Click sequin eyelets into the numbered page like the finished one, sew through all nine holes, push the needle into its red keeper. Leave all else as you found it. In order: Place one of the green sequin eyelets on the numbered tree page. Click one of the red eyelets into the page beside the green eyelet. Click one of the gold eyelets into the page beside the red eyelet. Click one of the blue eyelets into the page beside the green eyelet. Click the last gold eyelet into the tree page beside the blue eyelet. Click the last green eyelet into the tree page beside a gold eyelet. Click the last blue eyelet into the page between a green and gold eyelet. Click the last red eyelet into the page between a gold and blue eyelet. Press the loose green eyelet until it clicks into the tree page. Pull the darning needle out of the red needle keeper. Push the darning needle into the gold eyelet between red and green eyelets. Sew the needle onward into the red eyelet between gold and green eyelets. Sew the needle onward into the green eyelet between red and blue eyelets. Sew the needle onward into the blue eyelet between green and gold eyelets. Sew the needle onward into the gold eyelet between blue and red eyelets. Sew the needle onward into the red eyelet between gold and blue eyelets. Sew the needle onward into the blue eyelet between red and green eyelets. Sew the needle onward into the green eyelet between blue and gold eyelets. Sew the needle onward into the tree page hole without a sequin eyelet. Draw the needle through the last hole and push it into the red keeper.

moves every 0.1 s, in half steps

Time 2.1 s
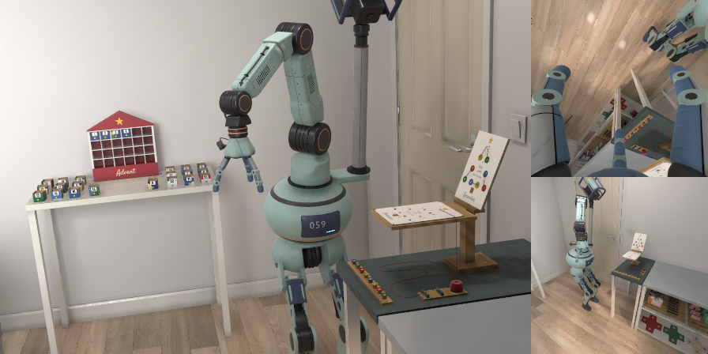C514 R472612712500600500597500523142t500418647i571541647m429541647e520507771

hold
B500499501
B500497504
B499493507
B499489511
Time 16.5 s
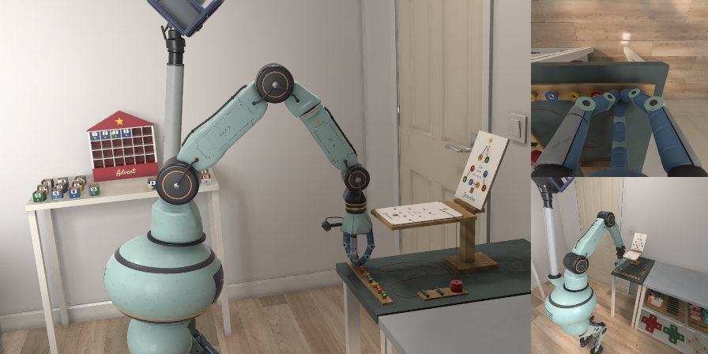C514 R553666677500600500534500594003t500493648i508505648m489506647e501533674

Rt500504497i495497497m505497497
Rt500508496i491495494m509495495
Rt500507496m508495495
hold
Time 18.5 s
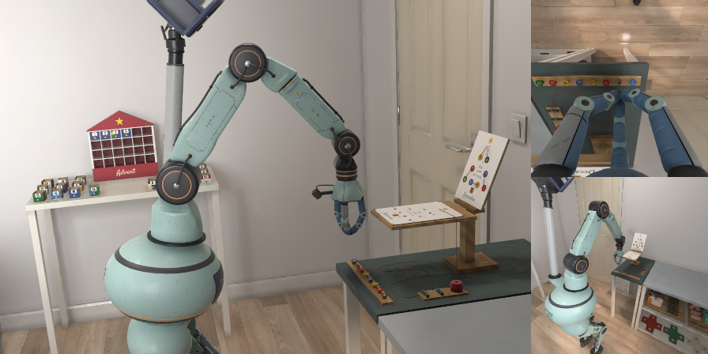C514 R548638675501600501534499594004t500493647i508505647m489506647e484518673

R508404496i488493493
R527414499m512493493
R548428501
R573454503
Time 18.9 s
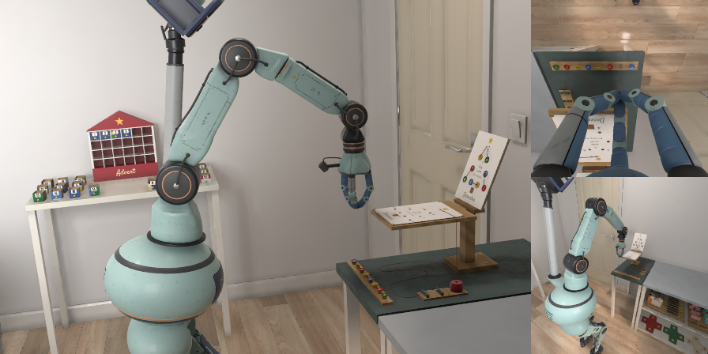C514 R556620675500600501534499594004t500493647i508505647m489506647e478515673

R589478506498500499500
R594496509
R589504506
R571508505500500500500
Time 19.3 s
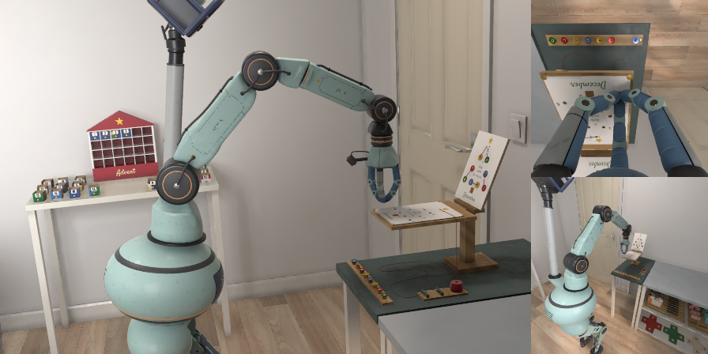C514 R575619677500600500534500594004t500493647i508505647m489506647e492524674

R554512504
R534514503t500508495i490494493m510494494
R519516503t500507496i491495494m508495495
Ri491495495
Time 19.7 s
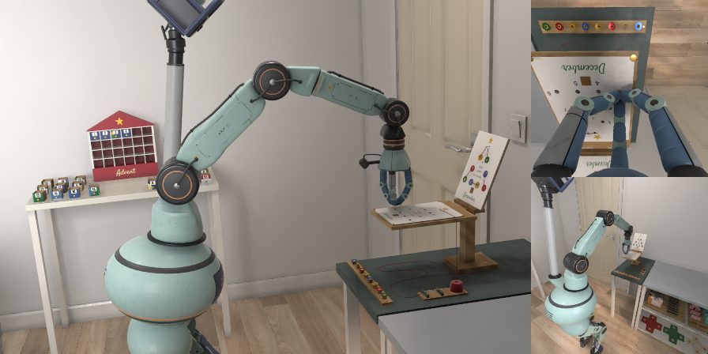C514 R582622678500600500534500594004t500493647i508505647m489506647e499531674

R502504501
hold
hold
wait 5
R500508500
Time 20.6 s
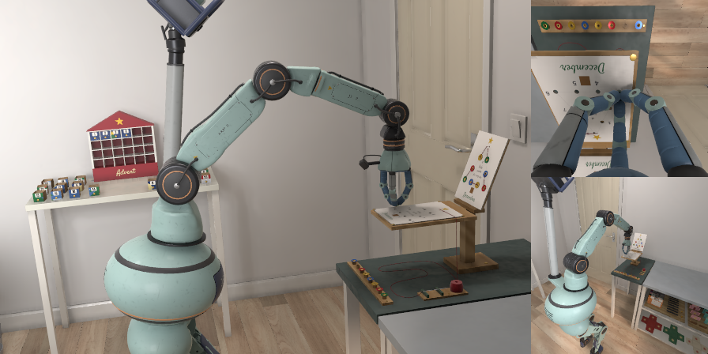C514 R582623678500600500534500594004t500493647i508505647m489506647e499531674

R500514500
R498516499
R498516499
R500520500
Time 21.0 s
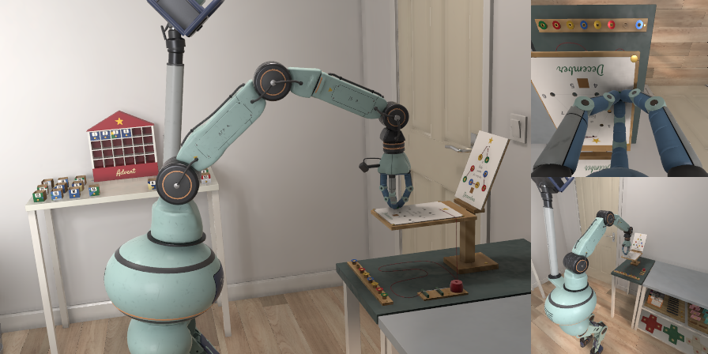C514 R582625678501600500534500594004t500493647i508505647m489506646e500532674

R500528500t500509496i490494494m510494495
R500534500i489494493m511493494
R500540500t500510495i488494493
hold
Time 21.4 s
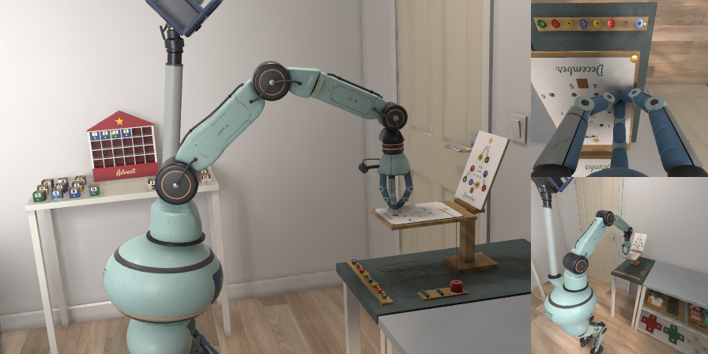C514 R582625678502600500534499594003t500493647i509504647m490506644e500532674

hold
R500526500
R500516500
R500506500
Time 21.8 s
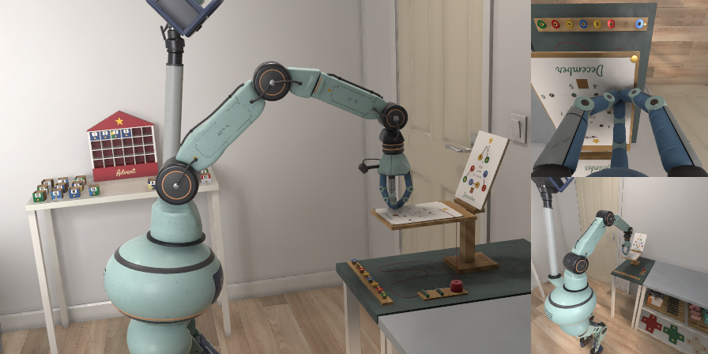C514 R582625678501600500534500594003t500492647i509504647m490506644e500532674

R500500500
hold
R501500498
Ri489495494m510494496
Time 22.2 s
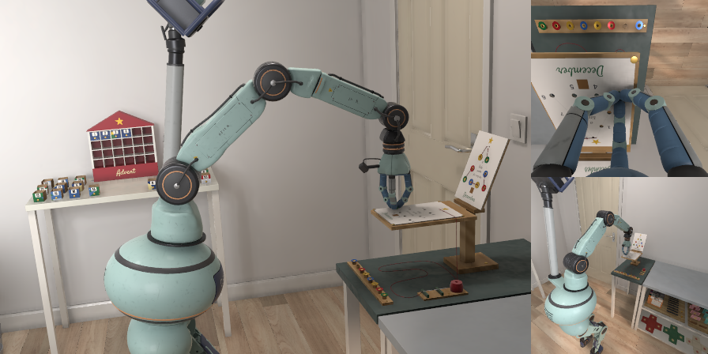C514 R582625678500600500534500594003t500492647i509504647m490506645e500532674

Rt500507496i491496495m508496497
R502500501
Rt500503498i495498497m504497498
Rt500495499i502503498m498501499
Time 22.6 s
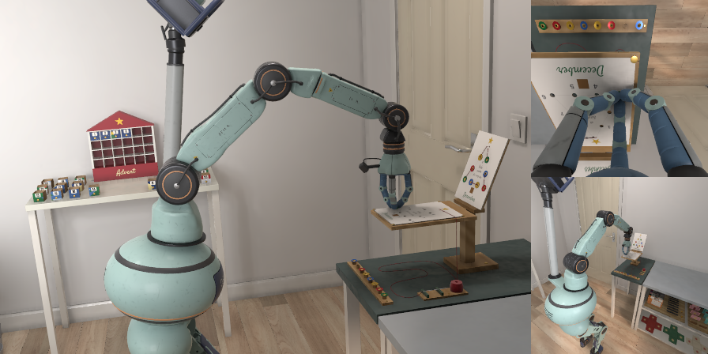C514 R582625678500600500534500594003t500492647i509503647m490506646e500532674

Rt500489500i507506500m494504501
Rt500488500i508507500m493504501
Ri507505501
Rt500497500
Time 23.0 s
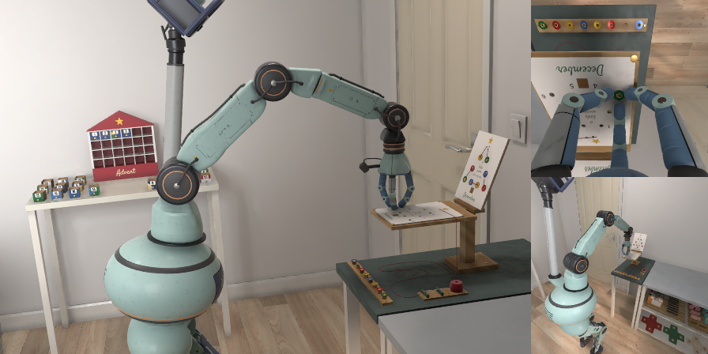C514 R582625678500600500534500594021t500481646i516509646m484509647e500532674

Ri501501500
R498496499t500498500i502501500m497501500
R494482498i502501500
R481468495m498501500
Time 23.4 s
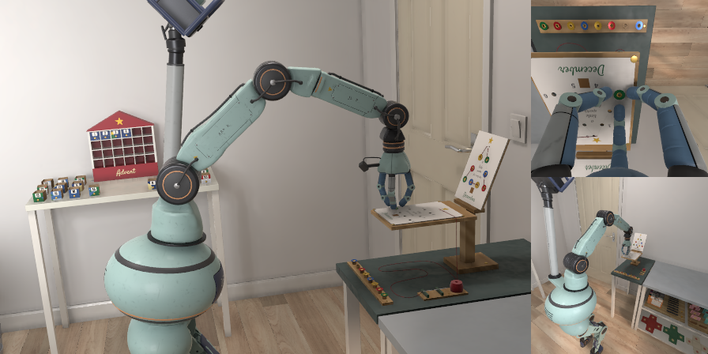C514 R581623677500600500534500594026t500479646i518511646m482510647e499531674

R446474486
R414488478
R401496472
R402504473
